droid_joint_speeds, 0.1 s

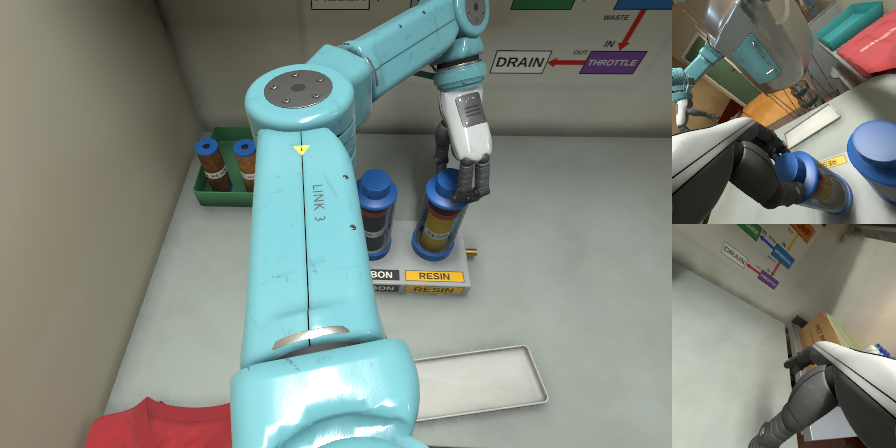R joints 95 37 -89 124 53 -89 87, 460 -105 257, 0 0 -100, 100 0 0, 96, tips 15 -12 123, 21 106 124, 4 106 125. L joints 88 45 -84 56 119 -104 -113, 490 330 217, 0 -1 -100, 61 79 0, 37, tips 15 -21 124, 22 -72 125, 4 -73 125. Torso joints 352. Base. Camera 71 256 671, 48 32 -82, 53 -85 -2

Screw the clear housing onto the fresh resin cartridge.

[0.00, 0.00, 0.00, -0.01, 0.00, 0.01, -0.01, 0.00, 0.000, 0.000, 0.000, 0.000, 0.000, 0.000, 0.000, 0.000, 0.000, 0.06, -0.34, -0.09, -0.30, -0.43, -0.51, -1.11, 0.75, 0.000, 0.043, 0.000, 0.001, -0.039, 0.000, -0.005, -0.019, -0.001, 0.000, 0.000, 0.000, 0.00]
